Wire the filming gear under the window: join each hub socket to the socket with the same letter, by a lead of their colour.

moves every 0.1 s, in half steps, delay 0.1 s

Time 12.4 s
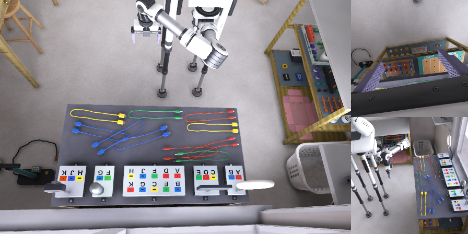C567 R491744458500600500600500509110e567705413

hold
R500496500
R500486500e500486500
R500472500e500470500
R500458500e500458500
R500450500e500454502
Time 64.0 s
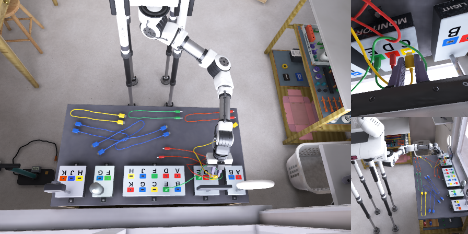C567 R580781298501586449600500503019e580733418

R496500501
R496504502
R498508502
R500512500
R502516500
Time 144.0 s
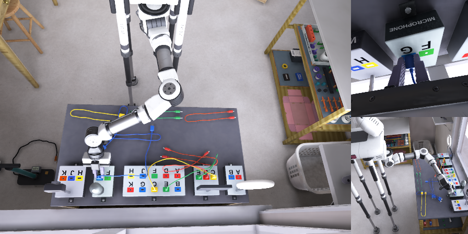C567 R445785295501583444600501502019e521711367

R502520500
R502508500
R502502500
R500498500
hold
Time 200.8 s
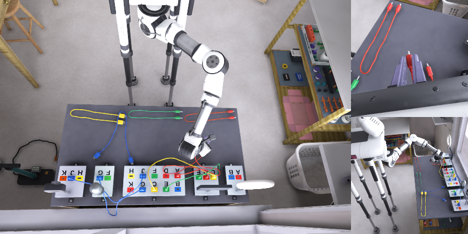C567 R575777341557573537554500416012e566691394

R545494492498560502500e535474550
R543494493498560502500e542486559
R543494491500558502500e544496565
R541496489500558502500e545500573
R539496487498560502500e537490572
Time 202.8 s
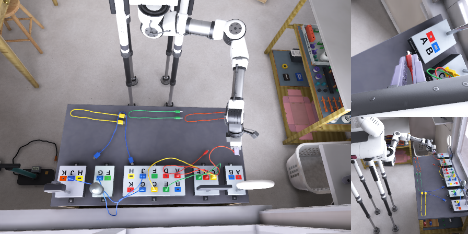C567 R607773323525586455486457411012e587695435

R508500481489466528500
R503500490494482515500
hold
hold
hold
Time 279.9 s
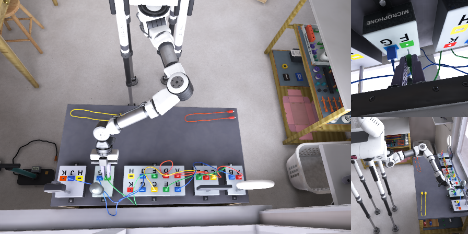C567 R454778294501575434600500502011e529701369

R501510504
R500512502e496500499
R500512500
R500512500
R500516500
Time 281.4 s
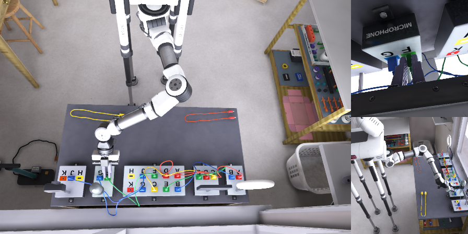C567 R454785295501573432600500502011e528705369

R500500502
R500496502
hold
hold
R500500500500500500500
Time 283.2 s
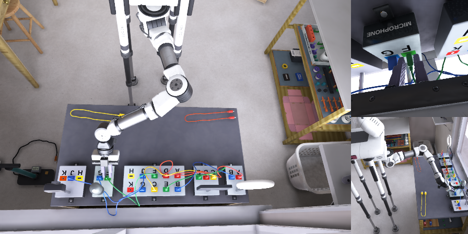C567 R454783295501575433600500502018e529703369

R520448532509506493500e522448513
R539440539516512486500e531428522
R556444547522516481500e538428529
R571454552524518479500e549434538
R583470554526518479511e556446543
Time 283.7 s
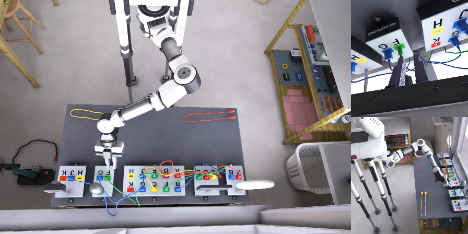C567 R464769306505582443599489491018e539686376

R592480555528518478500e564474544
R596490556528520478500e566490546
R598496558528520478500e564498546
R600500558527518476500e562508545
R600502556527518476500e552498544
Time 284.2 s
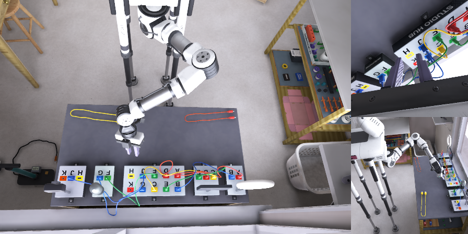C567 R489765321514592462592474470029e556683388

R600506556526520479500
R602508556526520479500e548506546
R602510556527518476500e546514543
R600510554527518476500e533498540
R600512554525518477500
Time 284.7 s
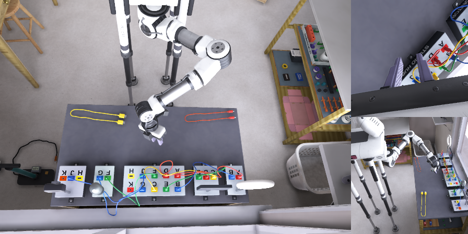C567 R516767336528594481578466447029e568683400

R600512554525518477500e534508542
R600512554526518479500e534512544
R599514552526518479500
R599514552525520477500
R597516552525520477500e523508537
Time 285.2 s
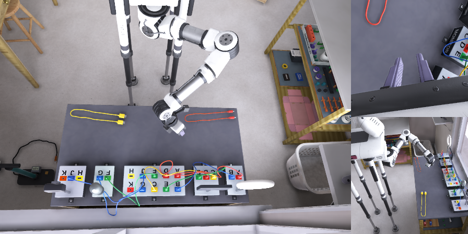C567 R543770350545589496560467427029e575682412

R599516550525518477500e525514539
R599518550525518477500e516504532
R599518550525518477500e510488529
R597518550526518479500e512498531
R597520550526518479500e521518538
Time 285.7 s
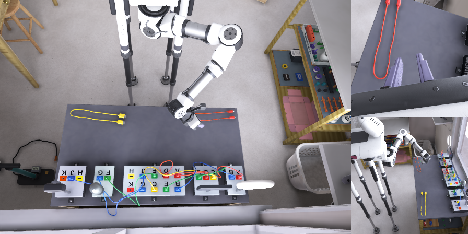C567 R569775363563577507539476411029e580683421

R597522548526520479500
R595526547525520477500e513516527
R592530545525520477500e516530528
R584536540524518479500
R567536534518514484500
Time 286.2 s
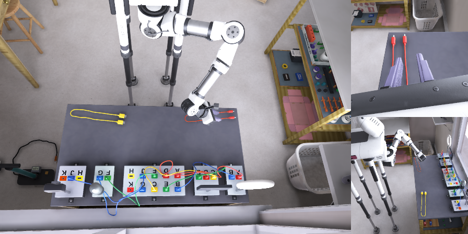C567 R595782376579560511519493402029e585689429

R547534524515510488500e509532509
R526524513507506493500e510538513
R511516505503502496500e510528515
hold
hold
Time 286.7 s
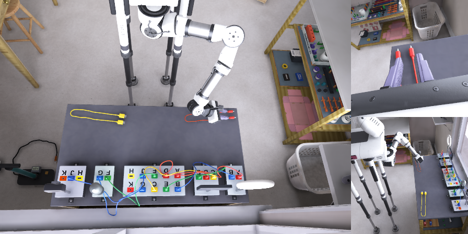C567 R604789380584553510512501401029e587696432

hold
hold
R510504501500500500496
R522510501
R534518502498500502500
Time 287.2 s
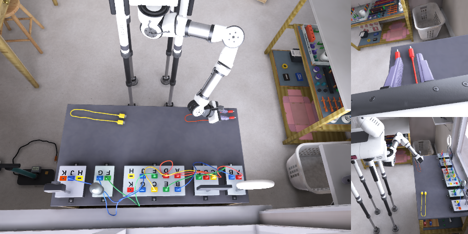C567 R606789380584553510512500401026e587696432

R542522501e506522519
R536526501e509536525
R527526503500498500500e509536523
R516520502e506528517
R510514501e504524514
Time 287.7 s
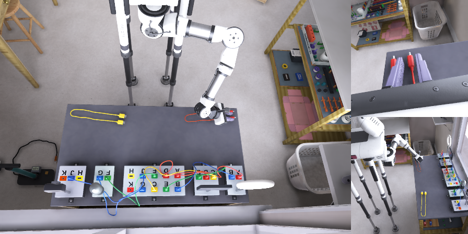C567 R615795381584553511513500401025e589704437

hold
hold
hold
hold
R500502500500500500475
hold
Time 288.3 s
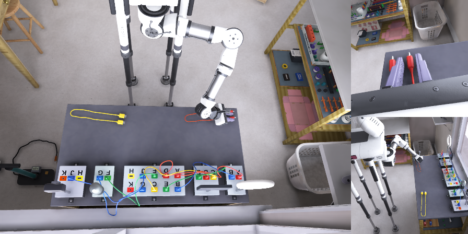C567 R615796381584553511513500401025e589706438

hold
hold
hold
hold
R500498500
R498492498
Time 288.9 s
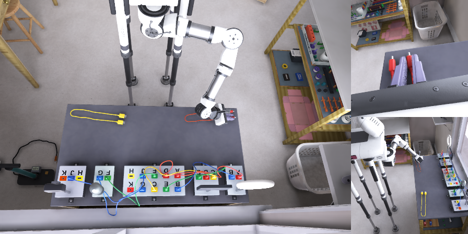C567 R615796381584553511513500401012e589706438

R494482497498500502500
R483466492493496505500
R470452484489490509500
R450446474484484514500
R431448464480480517500
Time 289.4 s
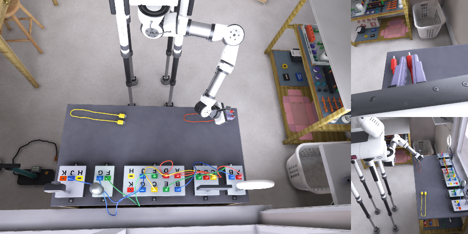C567 R610788378580558511518495402012e589701440

R418454456478480519500e496496480
R411462451476480519500
R409468449476478519500
R407472447476478521500e493516463
R406474445476480521500e488490453
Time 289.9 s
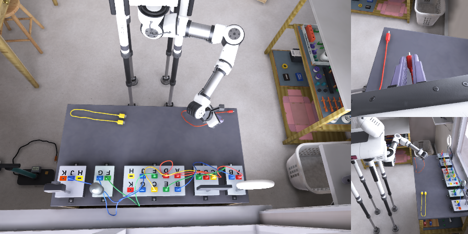C567 R587777366566574511539479410012e588703433

R404476446476480521500e483490446
R404480446478478521500e483488448
R406482443476478521500e479490444
R406480441476480519500e479496448
R404482442476480521500e480512452
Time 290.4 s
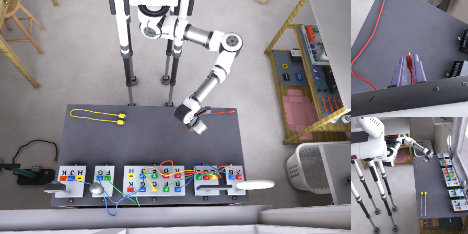C567 R561771351549587505560470425012e583700419

R406482441476480521500
R406484439476480521500
R406484439476480519500
R405486437476478519500e471522449
R407486437476478521500e469518447
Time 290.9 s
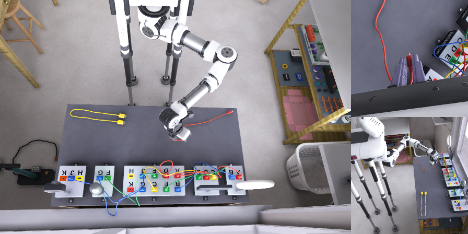C567 R536766335533594493578469445012e576706405

R407488435476480521500e465516450
R407490435474480519500
R407488433474480519500
R409488431474480521500
R412490428476480521500
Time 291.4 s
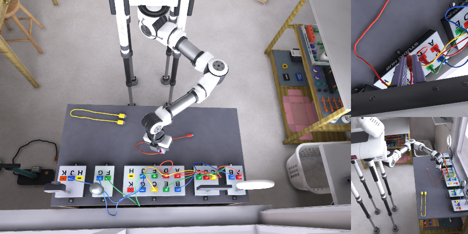C567 R510763318517596477592476468012e565712392

R414494426476480521500
R416496424474480519500
R421500419474480519500
R431508418476480519500
R448520420478482519500
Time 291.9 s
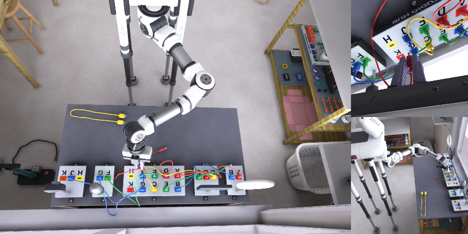C567 R488762297506591459599490491012e550720380

R462532426480484515500
R479546446485488510500e475528491
R492556467491494505500
R500556484494498503500
R501550496
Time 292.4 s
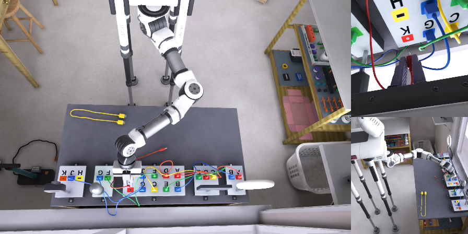C567 R480773283502585448600500503012e543728377

R502534500
R502520500
hold
hold
R500500500
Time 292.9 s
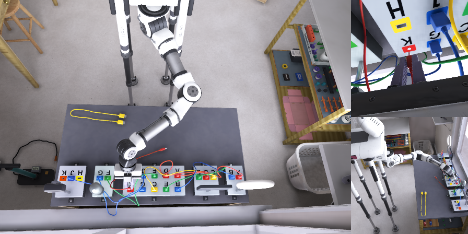C567 R481780282501585447600500503012e543731378

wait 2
R502504500
R504510499
R504512499
R502512500
R500512500
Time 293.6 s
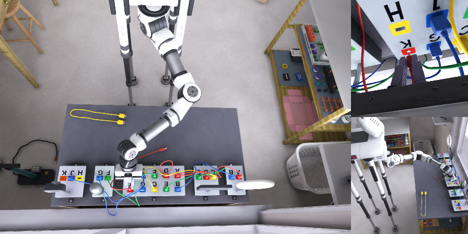C567 R481782282501585447600500503012e543732379

R500516500
R500520500e500500500
R500526502e498504500
R501532504
R501538504
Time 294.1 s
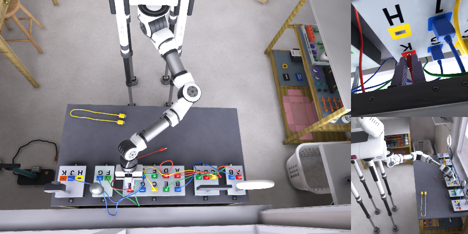C567 R481784282501584445600500503012e543733379

R501546504
R499546504
R499548504
R499544504
R501526504
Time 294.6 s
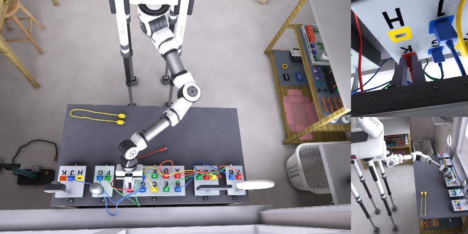C567 R481785282501583444600501503012e543735380

R501506504
R501500504
R499496504
hold
hold
R500500500500500500500
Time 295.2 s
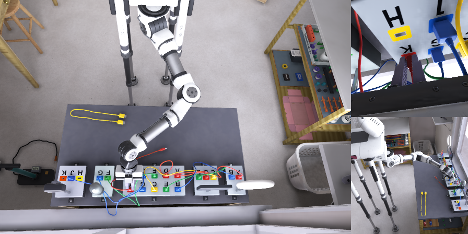C567 R481785282501584447600500503012e543734379

hold
hold
hold
R500500502500500500510
R500500502500500500507
hold
